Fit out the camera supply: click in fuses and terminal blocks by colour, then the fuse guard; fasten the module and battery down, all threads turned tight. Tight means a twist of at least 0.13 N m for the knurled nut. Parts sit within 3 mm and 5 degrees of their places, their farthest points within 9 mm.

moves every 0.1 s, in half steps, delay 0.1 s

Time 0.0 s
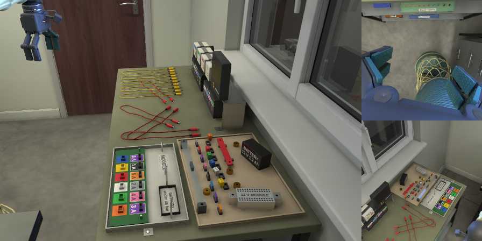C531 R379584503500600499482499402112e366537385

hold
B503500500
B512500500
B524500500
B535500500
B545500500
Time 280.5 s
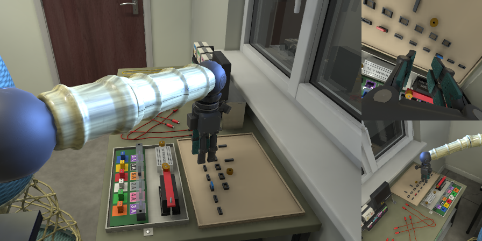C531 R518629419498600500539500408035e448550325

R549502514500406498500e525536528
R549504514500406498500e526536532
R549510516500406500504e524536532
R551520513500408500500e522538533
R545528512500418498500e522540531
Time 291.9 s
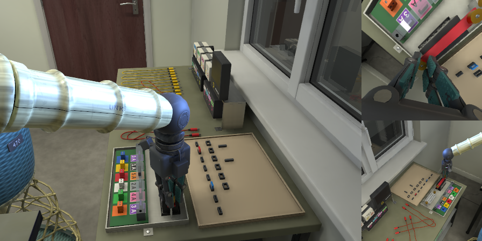C531 R494633381499600500586500551016e418522305

R500504502498612500500
R500504502500612500500
R500504502500610500500
R500502502500610500500e493452566
R500502502500612500500
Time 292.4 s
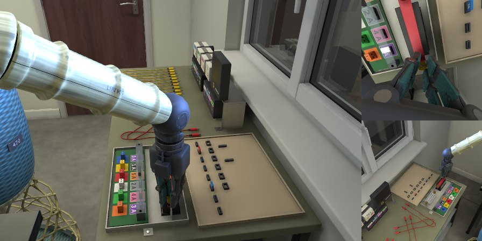C531 R494633381499600500587501452016e416508319

R500502502500612500500
R500502502500612500500e492458581
R500502502500610500500
R500502502500610500500
R500502502500610502500
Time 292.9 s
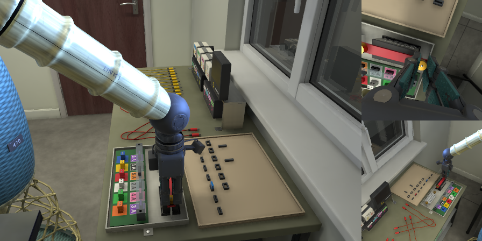C531 R494633381499600500502500400016e413496340

R500502502500610502500e496474592
R500502502498610500500e496478592
R500502502498612500500
R500502502500610500500
R500502502498610500500
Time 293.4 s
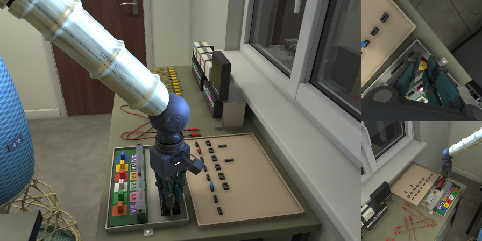C531 R494633380499600500415499448016e412489364

R500502502498610500500
R500502502500610500500e499504596
R500502502500606500500
R500502502498572500500
R500502502498528500500
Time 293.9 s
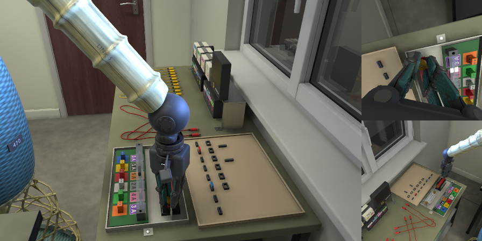C531 R494633380499600501411499546016e411489390

hold
hold
R500502502500498500510
R500502502500498500509
hold
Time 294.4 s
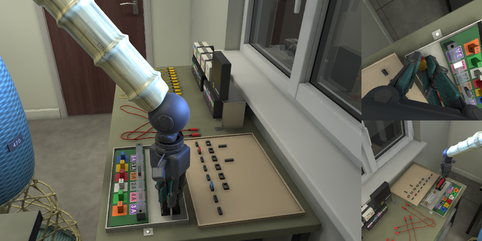C531 R494633380499600500418500557019e411489395

hold
R500498500500482500500
R500496498500442500500e499492439
R499496496500406500500
R500498498500392502500
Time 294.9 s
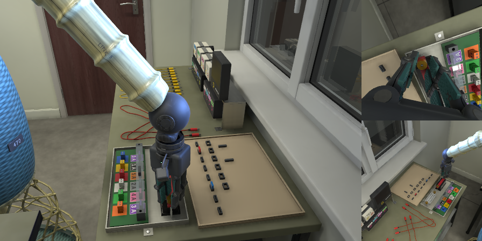C531 R494632381499600500408500540025e411488389

R500500502500390502500
R501500504500390500500e505506400
R500500500502390500500
R500500498502390500500
R500500500500390500500
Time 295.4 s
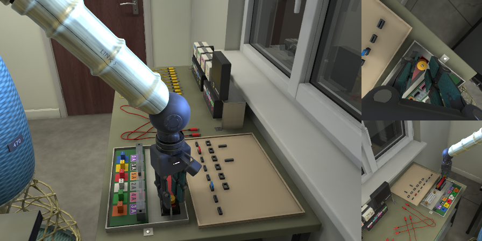C531 R494632380499600500419499442025e412489363

R500500502500390500500e508526407
R500500500500390500500
R500500498500390500500e510538407
R498500502500390500500
R500500502500390500500
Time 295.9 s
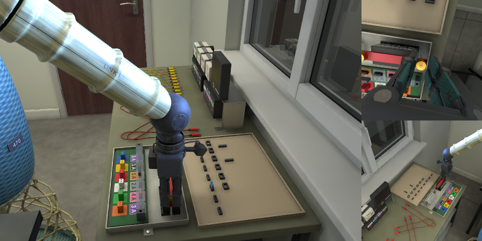C531 R494632380499600500509500400025e413497338

R500500500500390500500e510550421
R500502500500390500500
R500502500500390500500
R500500502500390500500e511554437
R500500502500390500500
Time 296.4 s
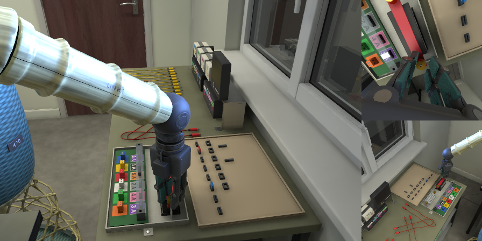C531 R494633380499600499590500457025e416509318

R500502500500390502500
R498500502500390500500e510552452
R498500502500390500500
R500500498500390500500
R500500500500390500500e506548464
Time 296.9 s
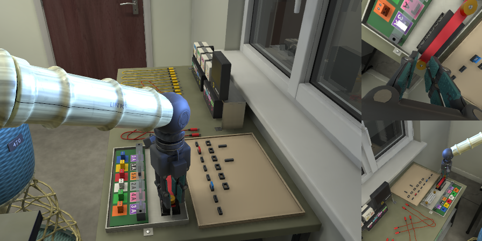C531 R494633381499600499583501556025e418523304

R498500502500390500500
R498500500500392502500
R500500500500394502500e505540473
R500500500500396500500
R500500500502406500475e504534479
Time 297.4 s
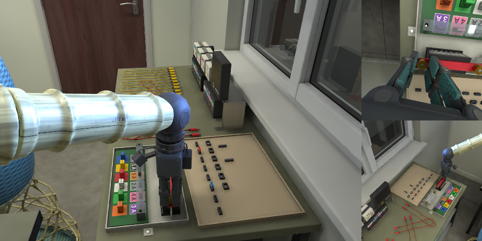C531 R494632381499600499495501600025e420534296

R500498500502444500500
R500500502500480500500
R500500500
R500500500500512500500
R500500500498550500500e497486509
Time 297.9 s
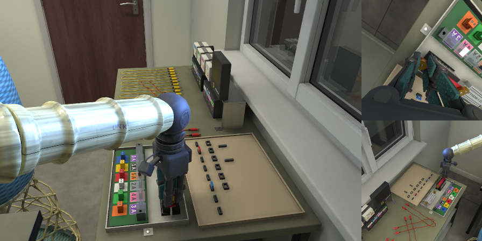C531 R494632381499600500452499588016e420539293

R500500500498586500500
R500500500500602500500
R500500500498604500500e496462525
R500502500498606500500
R500502500498606500500e495458529
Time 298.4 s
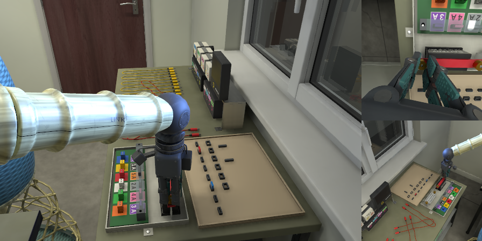C531 R494632381499600500523500597016e419532298

R502502500498608500500
R502502500498610500500e494454538
R502502500498610500500
R502502500498610500500e496454545
R502502500498612500500
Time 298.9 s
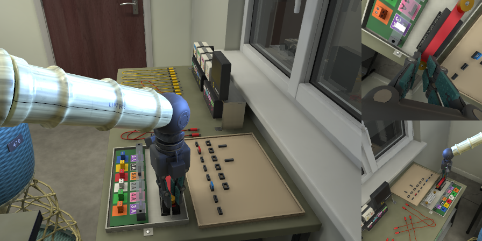C531 R494633381499600500595501532016e417520307

R502502500500612500500
R502502500500610500500e492450560
R502502500498610500500
R500502500498612500500e492450570
R500500500498612500500
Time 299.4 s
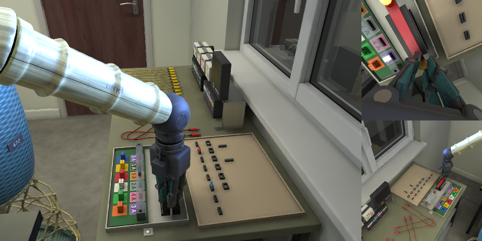C531 R494633381499600500576501435016e415507321

R500500500498610500500
R500500500498610500500e493456587
R500500500498612500500
R500500500498612500500
R500500500498610500500
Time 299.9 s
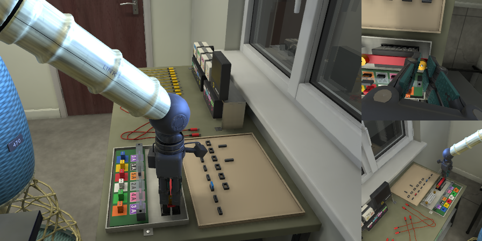C531 R494633381499600501481501402016e413495342

R500500500498610500500e495476596
R500500500498610502500
R500500500498610502500
R500500500498610502500
R500500500496610501500e498496602
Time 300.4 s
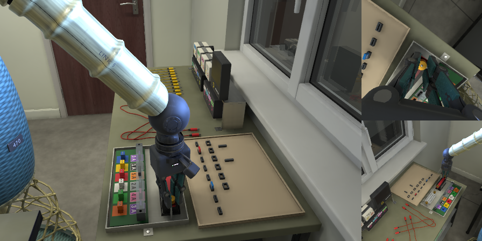C531 R494633380499600501406500467016e411488367

R500500500498608500500
R500500500498604500500
R500500500498572500500
R500500500498530500500
hold
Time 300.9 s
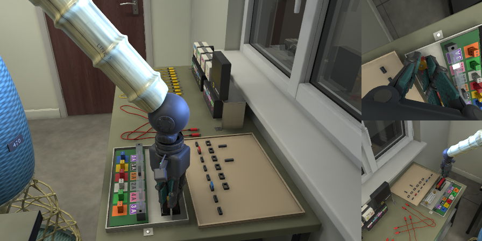C531 R494632380499600501417499555016e411488391

hold
R500500500498498500510
hold
hold
hold
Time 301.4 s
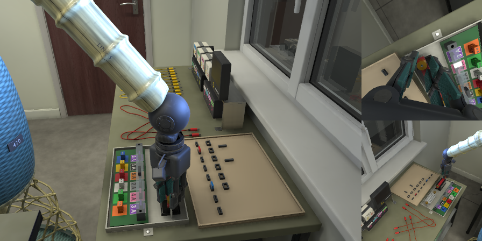C531 R494632380499600500418499557026e411489392

R500500500500482500500
R500500500500442500500
R500500500500406500500
R500500498500392500500e503498400
R500500500500390500500
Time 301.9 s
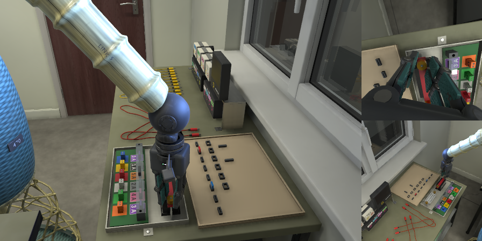C531 R494633380499600500402499521026e411488383

R500500500500390500500
R500500500500390502500
R500500500500390502500e509520399
R500500500500392500500
R500500500500392500500
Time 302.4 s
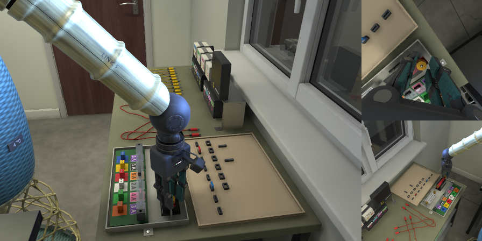C531 R494633380499600500433499426026e412491356

R500500502500390500500e508536405
R500500502500390500500
R500500500500390502500
R500500502500390502500e511548415
R500500502502390500500
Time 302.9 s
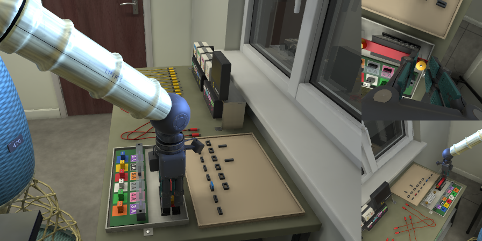C531 R494633380499600499529500404026e414500333

R500502498502390500500
R498502500500390500500e511552435
R500500502500390500500
R500500502500390500500
R500500500500390500500e509552450
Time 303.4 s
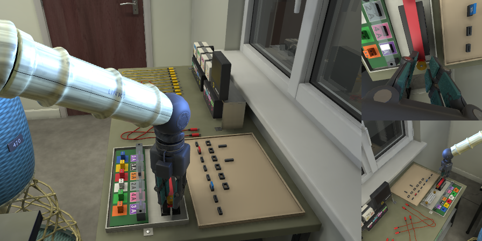C531 R494633381499600500597501477026e417514313

R498500500500388500500
R500502500500388500500
R500500500500390500500e508548464
R500500502500394500500
R500500500500396500500e507544468
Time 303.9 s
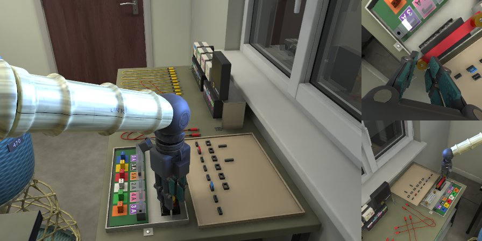C531 R494633381499600499569501572026e419526302

R498500500500394500500
R498500500500394500500
R498500500500396502500e506538479
R500498502500404502500
R500500500500440500500
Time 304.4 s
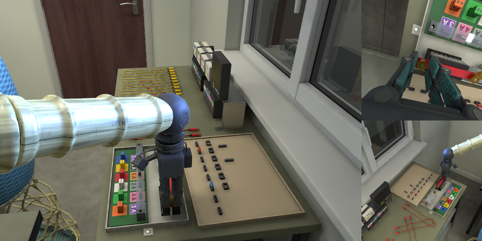C531 R494633381499600500478500597026e420537295

R500500500500478500500
R498500502500496500500
R500500502500500500474
hold
hold
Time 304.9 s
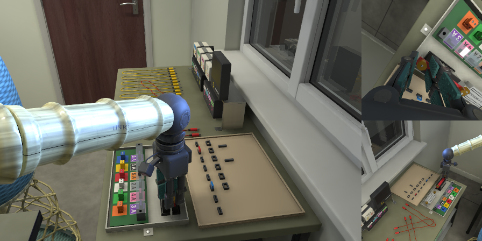C531 R494633381499600500452500588024e420539293

hold
R500500500500508500500
R500500500500544500500e499492504
R500500500500582500500
R502500500500600500500e495468519
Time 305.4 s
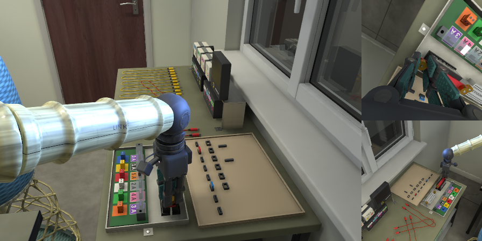C531 R494633381499600500465500594016e420538294

R502500500500604500500
R502500500498606500500e494462525
R502500500498606500500
R502500500498608500500e495458531
R502500500498610498500
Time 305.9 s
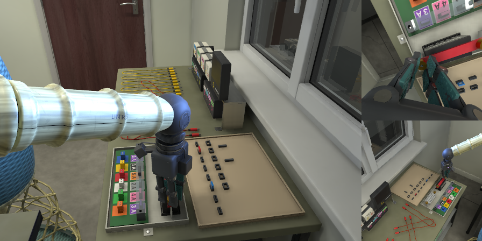C531 R494633381499600500557501582016e419529300

R502500500498610498500e495452540
R502502500498610500500
R502500500498610500500
R502500500498612500500e491450554
R502500500498612500500
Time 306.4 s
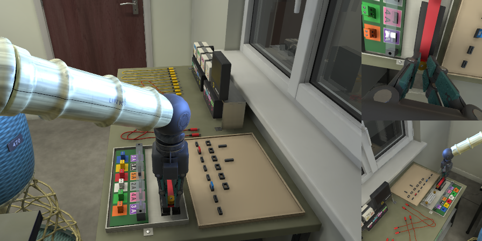C531 R494633381499600500600501493016e417516310

R502500500498610500500
R500500500498610500500e494448568
R500500500498610500500
R500500500498612500500
R500500500498612500500e493454585
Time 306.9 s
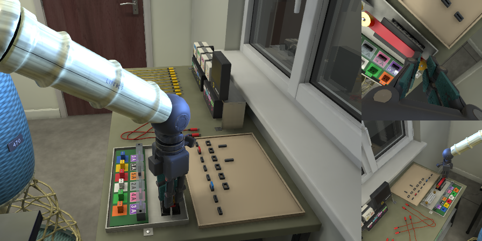C531 R494633381499600501545501411016e415503327

R500500500498610500500
R500500500498610500500
R500500500498610500500e492468595
R500500500498610500500
R500500500498610500500
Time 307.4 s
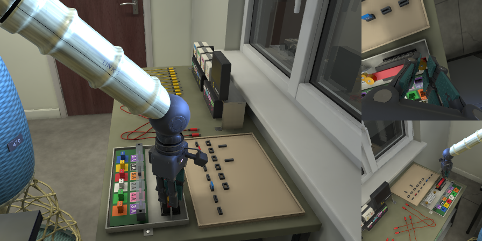C531 R494633380499600501445500417016e413492350

R500500500498610500500e496482602
R500500500498610500500
R500500500498610500500
R500500500498610500500e498498602
R500500500498608502500
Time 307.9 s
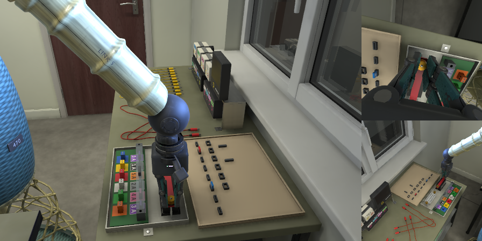C531 R494633380500600501400499505016e411488375

R500500500498576502500
R500500500496532501500
R500500498498506500500
hold
R500500498500500500510
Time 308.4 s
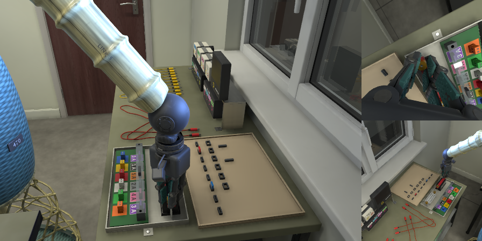C531 R494633380499600500418499557016e411489390

R500500500500498500509
hold
hold
hold
R500500500500468500500
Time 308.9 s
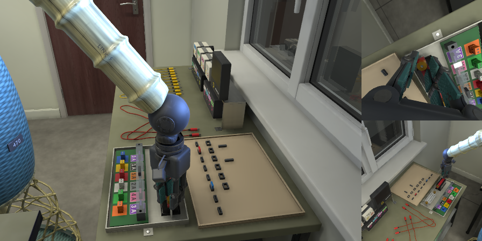C531 R494633380499600500418499557025e411488390

R500500500500424500500e502496431
R500500498500398500500
R500500500500390500500e503502402
R500498502500390500500
R500500500500390500500
